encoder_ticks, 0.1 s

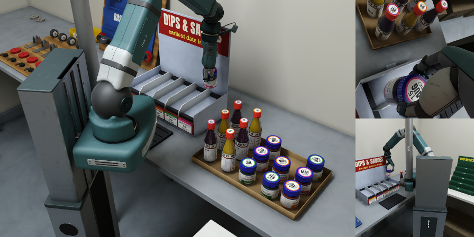R joints -62 33 93 64 157, 303 463 232, -1 47 -88, -11 -88 -47, 47, tips 15 18 124, 23 78 125, 6 80 125. Torso joints 742. Base. Camera 390 -868 963, -14 80 -58, 99 15 -3
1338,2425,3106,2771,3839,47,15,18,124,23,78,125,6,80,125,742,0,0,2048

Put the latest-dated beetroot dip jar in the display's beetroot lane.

1323,2460,3101,2749,3945,32,16,32,121,23,71,124,6,70,123,742,0,0,2048
